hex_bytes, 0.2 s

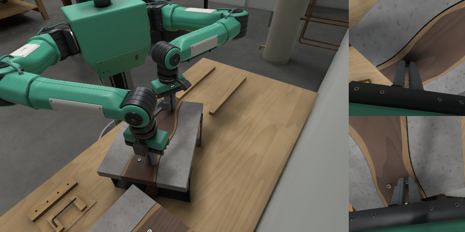R -97 528 368, 0 100 0, 93 0 -37, 8. L -43 527 601, -1 100 0, -88 -1 -48, 8. Base. Camera 1471, -4 69 72, 100 5 0

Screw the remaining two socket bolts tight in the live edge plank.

80080080080A7FDD4AFFF8008008007FA805D5FFFF800800800
